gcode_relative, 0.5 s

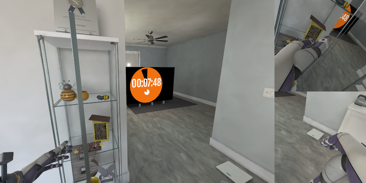R 384 -585 849, 47 -9 -88, 24 -94 22, 96, tips 15 -12 123, 21 104 125, 4 107 125, -13 107 122, -28 104 102. L 586 95 1083, 15 -91 -39, -99 -15 -4, 18, tips 69 -87 87, 31 -116 118, 5 -124 124, -19 -116 119, -43 -99 102. Base. Head -20 12. Camera 138 -31 1445, 92 -33 -20, -33 -94 0

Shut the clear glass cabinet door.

T2 G91 G1 X68.2 Y-70.9 Z0.4 A0.2 B-0.5 C-0.7 S17.8
T2 M100 (index) -0.3 -1.0 -0.4
